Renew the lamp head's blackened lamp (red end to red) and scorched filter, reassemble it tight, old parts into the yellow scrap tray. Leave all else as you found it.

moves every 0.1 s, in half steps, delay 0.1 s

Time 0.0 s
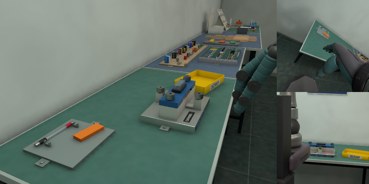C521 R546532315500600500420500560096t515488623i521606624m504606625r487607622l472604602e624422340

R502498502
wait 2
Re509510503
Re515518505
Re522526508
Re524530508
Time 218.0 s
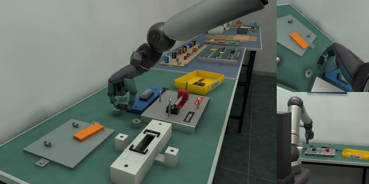C521 R490568411500600500409500541018t515522624i516567625m507544568r490540560l479540555e585477360

R612426510t502518496m500500497r500501497l500501498
R618438511500504500500
R624460510498504498500m500500497r500501498l500501498
R622488511498504498500
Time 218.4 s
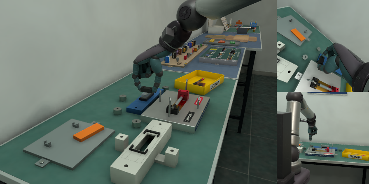C521 R508557412499600501410499543018t515522624i516567625m507544566r490541558l478541553e597470357

R601530508500504498500m500501498r500501499l500501498
R574562507
R541568503
R521554502m500500499r499501499
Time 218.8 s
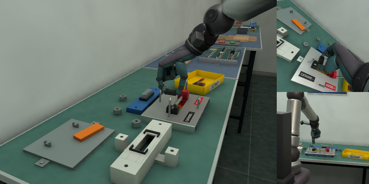C521 R524563413500600500410500544019t515522624i516567625m507545563r490542557l478542551e609465356

R508530501
hold
hold
hold
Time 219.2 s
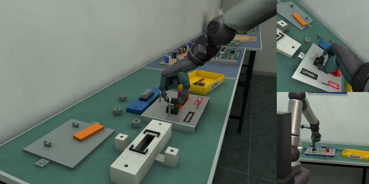C521 R526568413500600500410500544019t515522624i516567625m507545563r490542556l478542551e608466358

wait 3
R500500500500502500500
R500504498
R500510498
R502514500
R502514500
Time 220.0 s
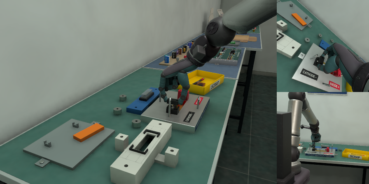C521 R525570413501600500411500545019t515522624i516567625m507545563r490542556l478542551e607466358

R504510499t503518496r500501500
hold
R502502500
hold
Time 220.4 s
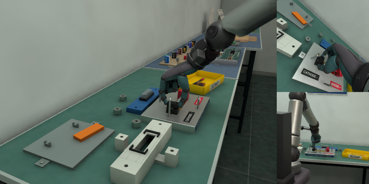C521 R525571413501600500411500545019t516522624i516567625m507545563r490543556l478542551e606467359

hold
hold
R502498500t501509498i500491498
R502496500t499500500i500499500
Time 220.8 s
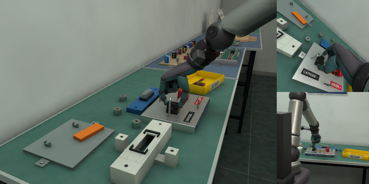C521 R525571413501600500411500545019t516522624i516567625m507545563r490543556l478542551e606467359

R502490500t500498500i500502500
R502486500t500496500i501504500
R502480500t501496500i501504500
R502478500
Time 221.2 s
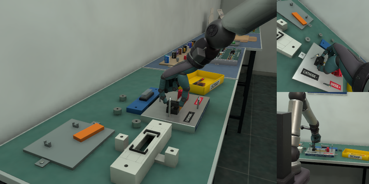C521 R525570413501600500411500545024t515519624i516570625m507545563r490543556l478542551e607466359

Rt500499500i500503500m500499505r500498503l500498504
R502490500t499501500i499503500m500499506r500499503l500499503
Rm500500506r500498507l501498506
Rm500500506r500500504l501500503
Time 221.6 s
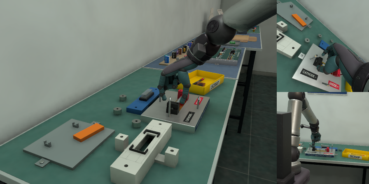C521 R525568413501600500411500545026t515518625i516575626m507544568r490541560l478540554e608466357

Rt500501500m500500506r500500504l500500503
Rt500507500i500494500r500499504l500499503
R504500501t500513500i500488500
R507500503500496502500t500512500i500488500
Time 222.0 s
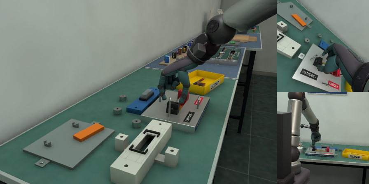C521 R525568413501600500411500545018t515523625i515570626m507544574r490540566l478539559e608466357

Rt500512500i501488500
R504500501t500503499i500496499
Rt500508497i501491497m500500498r500500498l501501499
R502502498t500501499i500498499m499500500r500501500l501500500
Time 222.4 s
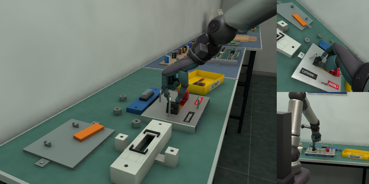C521 R526568414500600500410500544003t515534624i516559625m507544574r490540566l478539559e608466358

R502502500t500507499i501493499m500500499r500500499l501500499
R502506500t501510497i502490497m500500497r500500497l500500498
R502510500t501514496i502486495r500500497l501500497
R504516499t500497501i499504501m500500502r500500501l500500501
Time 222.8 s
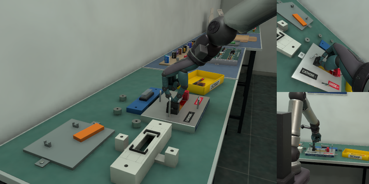C521 R526569414500600500410500544000t516540622i517552623m506544571r490540564l479539558e608466359

R504522499t500500501i500501501m500499502r500500501l500500501
R504528499t501506498i501495498m500500499r500501499l500501499
R504530499t501510496i502490496m500500497r500500497
Rm500500497r500500497
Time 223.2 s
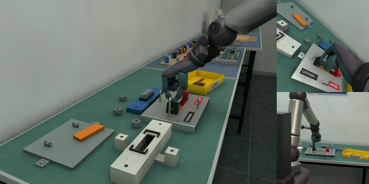C521 R526569414499600501410498544000t516541622i517552623m506544571r490541563l479540556e608466360

R504518499m500500497r500500497l501501498
R504506497m500500497l501501498
R504504497
Rm500500497r500501497l500500498
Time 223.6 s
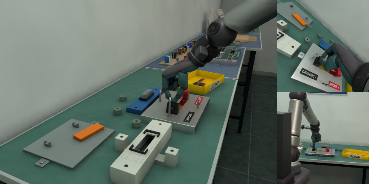C521 R526569414499600500410499544000t516541622i518551623m506544568r490541560l479541554e608466359

Rt501510497m500500497l500500498
Rm500500497
Rt499494502i498507502m500500509r500499508l500498507
R504500497t500496501i499504501m500500506r500499506l500499505
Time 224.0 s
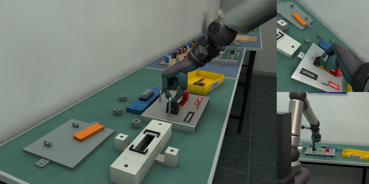C521 R526569414499600500410499544000t516542622i518552623m507544565r490541558l479541552e608466359

R504478497t499490502i498510502m500500505
R501452496t499479503i498522503m500500502r500500502l500500502
R491428475t500473501i499528501m500500502r500500502
R479424451t500477500i499523500
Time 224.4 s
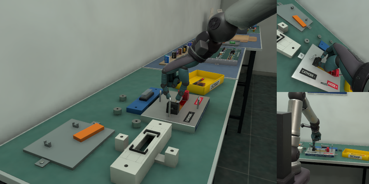C521 R525563413500600500410500544020t515523625i515572626m507543573r490540565l479539559e610465356

R463446417m500500502
R453474397
R446502382i500501500
R446518380
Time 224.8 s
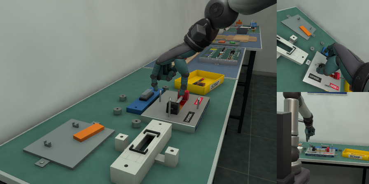C521 R519556399500600500410500544039t515509624i515585625m507543574r490540566l478539559e612464350

R446532380
R448540383
R452548391e450514450
R458550402
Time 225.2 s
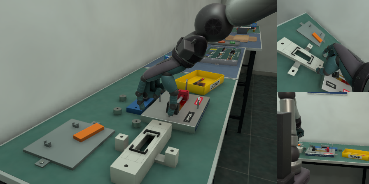C521 R508563376500600500410500544040t515509624i515585625m507543575r490540566l478539559e605465341

R469546428
R482538457
R495522483
R501510494
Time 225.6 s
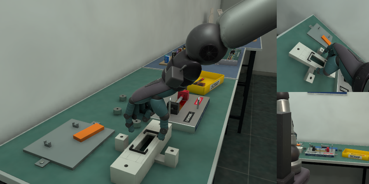C521 R503570366500600500410500544040t515509624i515585625m507543575r490540566l479539559e599468335

hold
R502498500
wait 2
R502514502
R502528502
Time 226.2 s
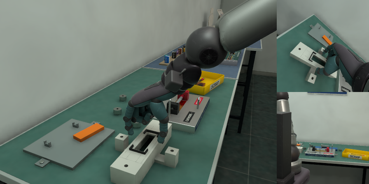C521 R503571366500600500410500544040t515509624i515585625m507543575r490540566l479539559e598468335

R504536501
R502530500500502500500
R502518500
hold
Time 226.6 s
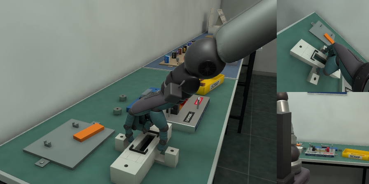C521 R503577366500600500410500544040t515509624i515585625m507543575r490540566l479539559e595470334

hold
hold
R504500501t500506500i500495500
hold
R502502500i500495500
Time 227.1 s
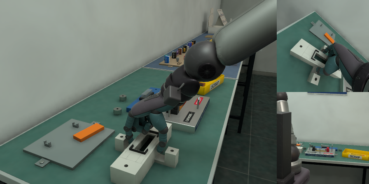C521 R503577366500600500410500544035t515512624i515582625m507543575r490540566l479539559e594470334

R502500500t500501500i500499500
Rt501511499i501489499m500500498r500500499l500500499
Rt502522497i502478497m500500497r500500497l501500497
Rt502530494i503471493
Ri503472494m500500497r500500497
Rt503531494i504471493m500500497r500500497l501501498
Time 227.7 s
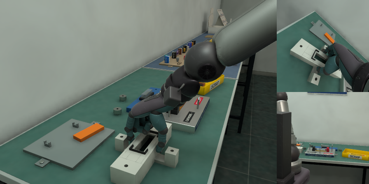C521 R503577366500600500410500544033t515513624i515579625m507543572r491540563l479539557e594470334

Rm500500497l501500498
Rm500500497r500500497l500500498
Rt502530493m500500497r499500497l500500498
hold
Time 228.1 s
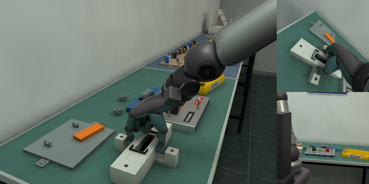C521 R503577366500600500411500545032t515514624i516579625m507544568r491540560l479539554e594470334

R502496500m500500497r500501498l500501498
R502474500
R502446502
R504410509m500501498r499501499l500501499
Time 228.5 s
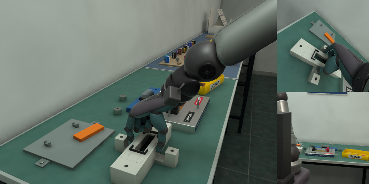C521 R503576366500600500410500545032t515514624i516579625m507544565r491541558l479540552e596469334

R512386520
R522382545
R534394567t503530493i502470493m500501499r500501499l500501499
R545418589
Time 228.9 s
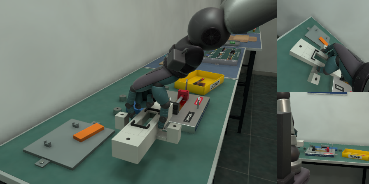C521 R505557370500600500410500544033t515514624i516579625m507545563r490542557l478541552e608464339

R551440603
R555460612
R557474616
R558486618
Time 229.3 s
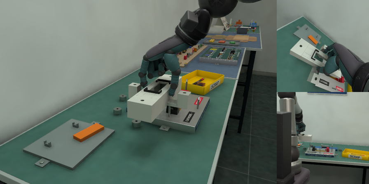C521 R512548386500600500410500544033t515514624i516579626m507545563r490542556l478542551e614463343

R560496617
R560506617
R558514618
R554522610
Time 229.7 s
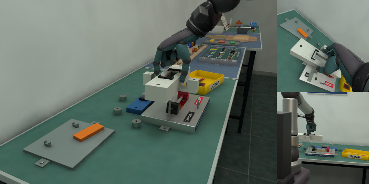C521 R523547406500600500410500545033t515514624i516579626m507545563r490542556l478542551e615463348

R551528601
R537530572
R525526546
R512516520
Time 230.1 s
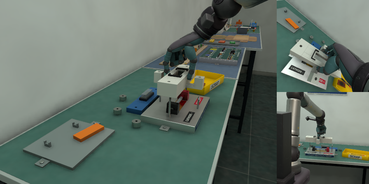C521 R532553425500600500410500544033t515514624i516579626m507545563r490542556l478542551e611465356

hold
hold
hold
hold
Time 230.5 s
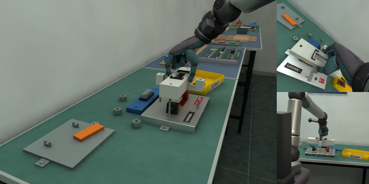C521 R532555427500600500410500544033t515514624i516579626m507545563r490542556l478542551e610465357

hold
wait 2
R502498500502500500500
R502500500
R502504500
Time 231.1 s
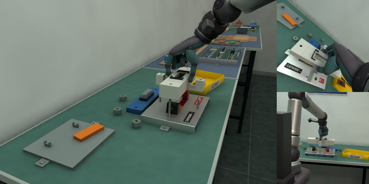C521 R532555427500600501410500544033t515514624i516579626m507545563r490542556l478542551e610465357

R504508499
R504510499
R502512502
R502510500
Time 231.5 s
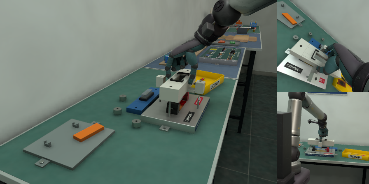C521 R533557427500600501410500544033t515514624i516579626m507545563r490542556l478542551e610465357

R502510500
R502510500
R502512500
R502512500
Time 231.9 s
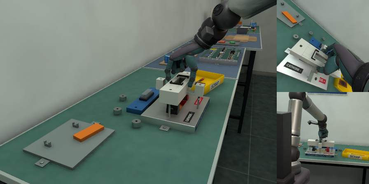C521 R532559427500600501410500544033t515514624i516579626m507545563r490542556l478542551e609465358

R502512500
R502510500
R502510500
R502510500
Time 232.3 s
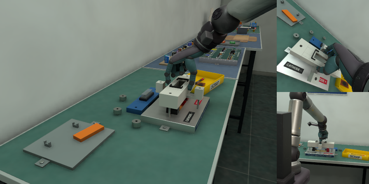C521 R532562427500600501410500544033t515514624i516579626m507545563r490542556l478542551e608466359

R502510500
R502510500e488504500
R502510500e488504500
R502510500e491504504
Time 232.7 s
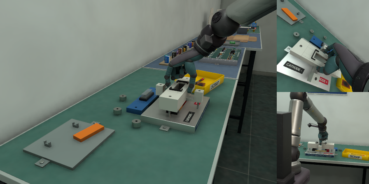C521 R532565427500600501410500544033t515514624i516579626m507545563r490542556l478542551e607466360

R502512500
R504512499
R504512499
R502510500
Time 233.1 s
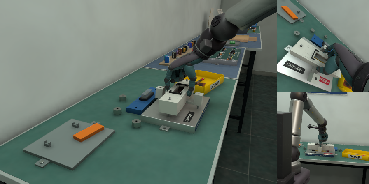C521 R532568427500600501410500544033t516514624i516579626m507545563r490542556l478542551e606467361

R502510500
R502510500
R502510500
R502510500
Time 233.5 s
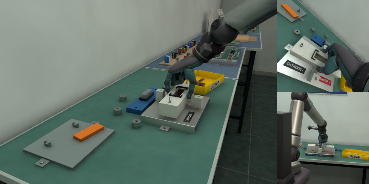C521 R532570427500600501410500544033t516514624i516579626m507545563r490542556l478542551e606467362

R502510500
hold
hold
Rt503528494i502472494r500501500
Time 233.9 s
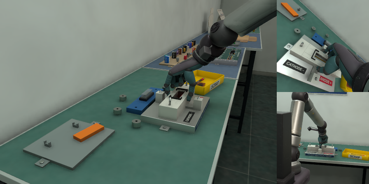C521 R532571427500600501410500544033t516514624i515580625m507545563r490543556l478542551e605468363

R502500500t502514498i501486498
R502498500t500499500i501500500r500499500
Rt500498500i501502500r500499500
Rt500496500i500504500
Rt500494500i500505500m500499503r500499502l500499502
Rt499496500i499505500m500498507r500499504l500499503
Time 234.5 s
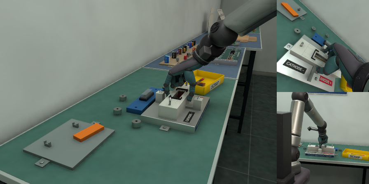C521 R532571427500600501410500544038t516511624i516583626m507545563r490542556l478542551e605468363

Rt499498500i499501500m500498507l501498506
R502494500t499501500i499499500m500499507r500499506l500499504
R502474500t500501500i500498500m500500505l500500503
R498450498r500500504l500500502
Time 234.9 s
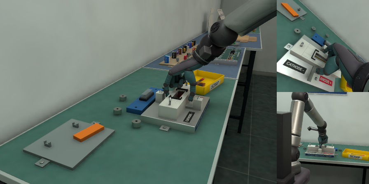C521 R532570427500600501410500544041t515508624i515585626m507543572r490540563l478540556e606467362

R479434498r500500502
R454436494t500501500m500500501r500500502
R419460492l500500501
R392486489
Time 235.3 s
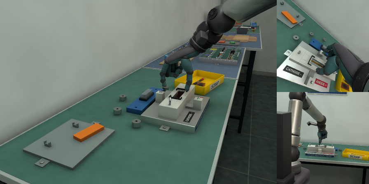C521 R525560426500600501410500544040t515509624i515585626m507543574r490540565l478540558e604467359

R376512486
R372526487498498500500l501499501
R373536484
R377544486
